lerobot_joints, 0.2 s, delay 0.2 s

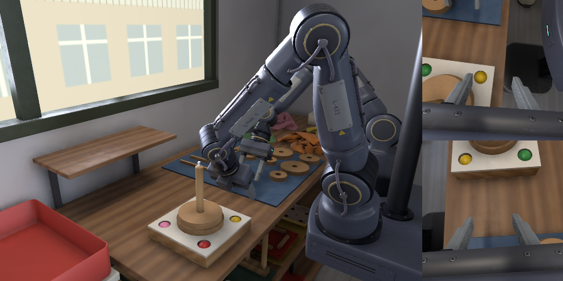R joints -5 43 16 109 8 25 99, 420 41 104, -1 57 -82, 100 2 0, 63. L joints 6 11 -23 121 21 57 50, 327 241 158, 2 -57 -82, -100 -3 0, 64. Torso joints 497. Base. Camera -85 923 591, 57 -75 -34, -80 -60 0
{"right_j1.pos": -5.0, "right_j2.pos": 43.2, "right_j3.pos": 16.2, "right_j4.pos": 108.8, "right_j5.pos": 7.8, "right_j6.pos": 25.5, "right_j7.pos": 98.8, "right_grip.pos": 57, "left_j1.pos": 6.1, "left_j2.pos": 10.9, "left_j3.pos": -22.5, "left_j4.pos": 121.4, "left_j5.pos": 21.1, "left_j6.pos": 56.7, "left_j7.pos": 50.0, "left_grip.pos": 58, "t1.pos": 497.5, "forward.pos": 0.0, "left.pos": 0.0, "turn_left.pos": 0.0}

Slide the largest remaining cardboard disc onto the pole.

{"right_j1.pos": 9.2, "right_j2.pos": 35.3, "right_j3.pos": 18.3, "right_j4.pos": 115.3, "right_j5.pos": 9.1, "right_j6.pos": 28.8, "right_j7.pos": 88.6, "right_grip.pos": 57, "left_j1.pos": -5.2, "left_j2.pos": 14.3, "left_j3.pos": -14.6, "left_j4.pos": 126.9, "left_j5.pos": 25.8, "left_j6.pos": 45.0, "left_j7.pos": 61.3, "left_grip.pos": 58, "t1.pos": 497.5, "forward.pos": 0.0, "left.pos": 0.0, "turn_left.pos": 0.0}
